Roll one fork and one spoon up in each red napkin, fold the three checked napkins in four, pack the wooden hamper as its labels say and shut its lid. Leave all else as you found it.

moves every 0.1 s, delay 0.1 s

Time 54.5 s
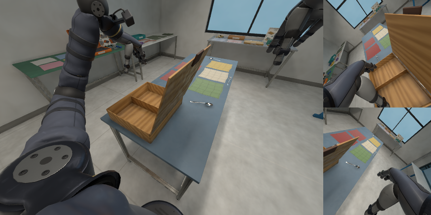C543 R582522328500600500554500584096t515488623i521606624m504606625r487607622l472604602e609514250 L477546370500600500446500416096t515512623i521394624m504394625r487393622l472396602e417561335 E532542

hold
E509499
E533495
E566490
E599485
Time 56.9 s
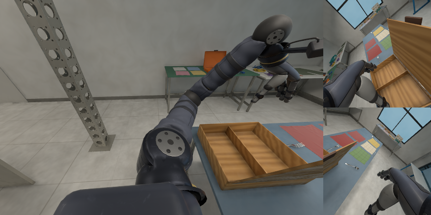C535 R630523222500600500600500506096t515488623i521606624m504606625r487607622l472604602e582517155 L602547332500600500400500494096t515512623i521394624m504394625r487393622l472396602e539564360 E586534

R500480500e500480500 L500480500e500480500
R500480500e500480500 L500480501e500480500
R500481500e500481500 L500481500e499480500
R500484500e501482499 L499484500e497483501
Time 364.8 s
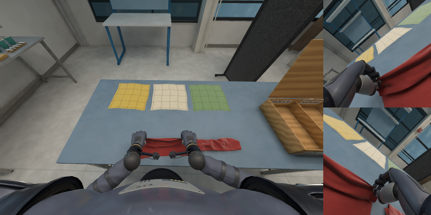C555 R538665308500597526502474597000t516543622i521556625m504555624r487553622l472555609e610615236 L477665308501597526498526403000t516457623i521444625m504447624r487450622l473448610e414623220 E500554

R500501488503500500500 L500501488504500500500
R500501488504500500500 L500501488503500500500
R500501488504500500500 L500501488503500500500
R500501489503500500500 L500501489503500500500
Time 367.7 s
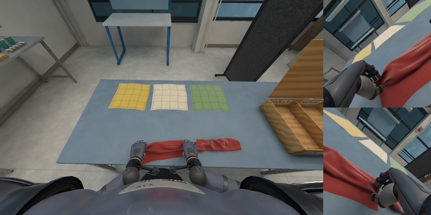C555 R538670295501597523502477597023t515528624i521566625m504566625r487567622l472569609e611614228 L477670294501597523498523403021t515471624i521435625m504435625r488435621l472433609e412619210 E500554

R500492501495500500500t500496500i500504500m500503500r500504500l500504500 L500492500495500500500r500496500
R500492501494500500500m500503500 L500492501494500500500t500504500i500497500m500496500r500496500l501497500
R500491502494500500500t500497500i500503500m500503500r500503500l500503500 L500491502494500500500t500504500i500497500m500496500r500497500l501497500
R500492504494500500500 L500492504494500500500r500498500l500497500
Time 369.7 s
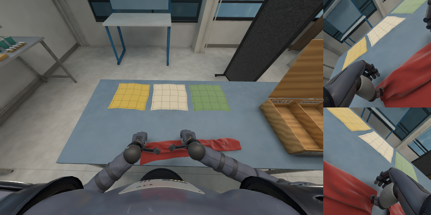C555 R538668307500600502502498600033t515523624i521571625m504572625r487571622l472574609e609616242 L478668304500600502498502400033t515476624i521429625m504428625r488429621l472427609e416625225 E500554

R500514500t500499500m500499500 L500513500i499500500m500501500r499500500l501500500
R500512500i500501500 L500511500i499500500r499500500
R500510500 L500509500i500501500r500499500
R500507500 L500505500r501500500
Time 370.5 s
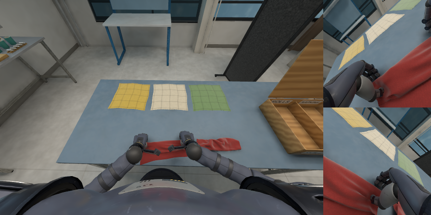C555 R537674308500600502502498600032t515524624i521571625m504570625r487571622l472574609e607617242 L478674304500600502498502400032t515477624i521430625m504430625r488429621l472427609e417626225 E500554

R501502499t501503500r500494500l501493500 L500502499t501497500m500501500r500506500l500506500
R501503498i500497500m500497500r500497500l500497500 Lt500498500i500502500m500503500r500503500l500503500
R500503498t501503500m500499500r500495500l500496500 L500502498t501499500m500501500r500504500l500505500
R500503498t501507499i500497499m500499500l500497500 L499502498501500500500t501494499i500503499m500502499r500503500
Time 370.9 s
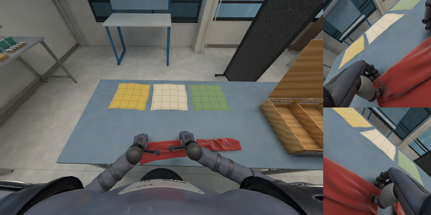C555 R537674308500600502502498600028t515525624i521569625m504569625r487567622l473569609e607617241 L478674304500600502498502400029t515475624i521432625m504431625r488433621l472431609e417626225 E500554

R500502498t500499500i500499500 L499502498t501497500i500503500m500503500r500501500l501501500
R501502498501500500500t500502500i500498500m500498500r500497500l500497500 L500502498t501500500i500500501m500500501r500502500l501502500
R500502498t500505499i500496499m500497499 L500502498501500500500t500497500i500502500m500501500r500502500
R500502498501500500500t501507499i500495499m500497499l500498500 L500502498t501493499i500505499m500503499r500503500l500503500
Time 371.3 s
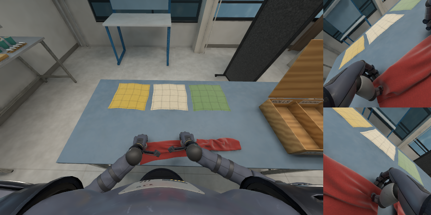C555 R537674307500600502502498600023t515529623i521566625m504568625r487564622l473566609e607617241 L478674303500600503497503400023t515472623i521434625m504434625r488435622l472434609e417625223 E500554

R500502498502500500500i500496499m500497499r500499500l500498500 L500502498501500500500t501493499
R501501498t500504499i500497500m500498500r500499500 L500502498502500500500r500502500l500502500
R501501498501500500500m500498500r500498500l500498500 Lt500497500i500502500m500502500r500502500l500502500
R500501498502500500500t500502500i500498500m500498500r500498500 L499501498502500500500t500498500m500502500r500502500l500502500
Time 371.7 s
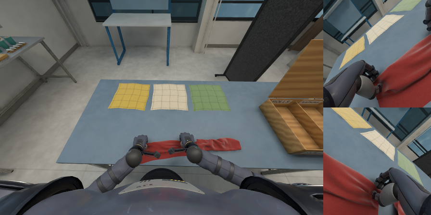C555 R537675306500600505502496600012t516535622i521561624m504564624r487561622l472563609e608617239 L478675302500600504497504400012t516465622i521439624m504436624r488439622l473437609e416625222 E500554

R500501498t500502500i500498500r500498500l500498500 Lt500498500i500502500m500502500r500502500l500502500
R500501498502500499500t500502500i500497500m500498500r500498500 L500501498502500500500t500498500i500503500m500502500r500502500l500502500
R500501498502500499500t500502500r500498500l500498500 L500501498502500500500t500498500i500503499m500502500r500502500l500502500
R500501498502500500500t500502500i500497499m500498500r500498500 L499501498502500500500t500498500m500502500r500503500l500502500
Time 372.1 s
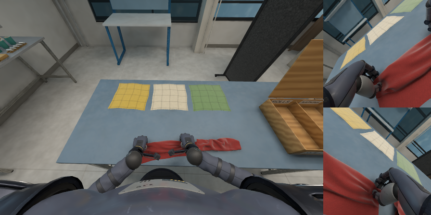C555 R537675305500600507502493600008t516538622i521560625m504562624r487559622l472561609e608617238 L478675302500600507497507400007t516462622i521441625m504439624r488441622l472440609e416624220 E500554

R500501498502500500500t500502500i500497499m500498500r500498500l500498500 L499501498502500500500t500498500i500502500m500502500l500502500
R500501498502500500500 L500501498502500500500i500502500
Rt500501500i500498500m500498500r500499500l500498500 Lt500499500m500502500r500501500l500502500
Rt500501500r500499500 L500501500501499500500t500498500i500503499m500502500r500502500
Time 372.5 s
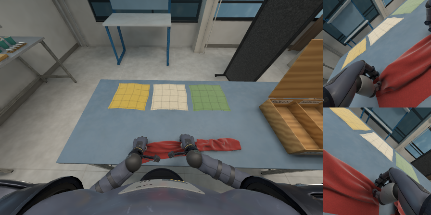C555 R537675304500599510502490599003t516540622i521557624m504559624r487556622l472558609e608617236 L478675301500599510497510401003t516459622i521442625m504441624r488444622l472442609e416624218 E500554

Rt500502500i500497500r500498500 L499501500m500502500l500502500
Rm500498500l500499500
Rr500498500l500498500 Lt500498500i500503500m500502500r500502500
Rt500503499i499496499m500498500 Ll500501500
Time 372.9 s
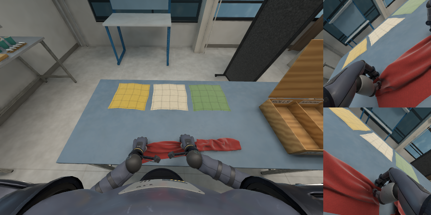C555 R537675304500599510502490599001t516541622i521556625m504558625r487554622l472557609e608617236 L478675301500599511498511401000t516458622i521443624m504443625r488446622l472444609e416624218 E500554

Rr500498500l501498500 Li500504499m500502499
Rm500498499 Lt500497499i499505499m500503499r500502500l500502500
hold
R500501501t501505498i500495498m500498499 Lt500495498i500505498
R501499504t501508497i500493497m500497499 L500499504499501500500t501491497i500507497m500503499l500501500
R501498507499500500500t501509497 L500498507498501500500
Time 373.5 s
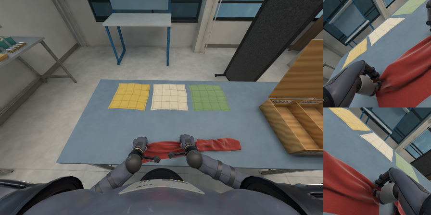C555 R537675304500599510502490599000t516541622i521556625m504556624r487552622l473554609e608617236 L478675301501599511498511401000t516458622i521445625m504445624r488449622l472446609e416624218 E500554

R501497509497500500500 L499497510497500500500m500503499
R500497510497500500500e500499513 L499496511497499500500i499508497r500501500
R500496511498500500500 L500496512497500500500t501491496
R501497512498500500500 L500498512l501501500
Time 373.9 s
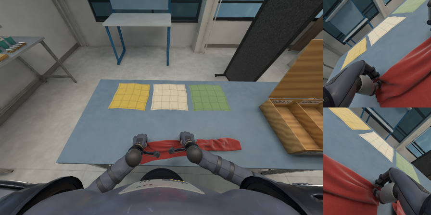C555 R537673308500600507502493600000t516542622i521556625m504555624r487552622l473554609e608617240 L478673305501600507498507400000t516457622i521444625m504446624r488449622l472447609e416625222 E500554

R501498513498500500500 L500499514498500500500
R500499515498500500500 L500499516e502504517
R500499517 L500499517499500500500t501491497
R501499517499500500500 L500499518499500500500
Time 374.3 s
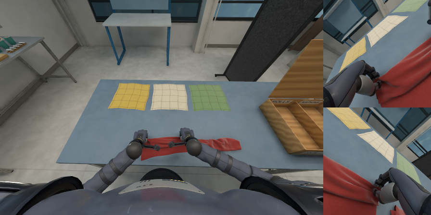C555 R538673314500600504502496600000t516542622i521556625m504555624r487552622l473554609e607617244 L478673311500600504498504400000t516457622i521444625m504447624r488450622l473448609e418626228 E500554

R501499517499500500500 L500499519499500500500
R500500517498500500500 L500499519499500500500
R500499517 L500499518499500500500
R500499516499500500500 L500499517499500500500
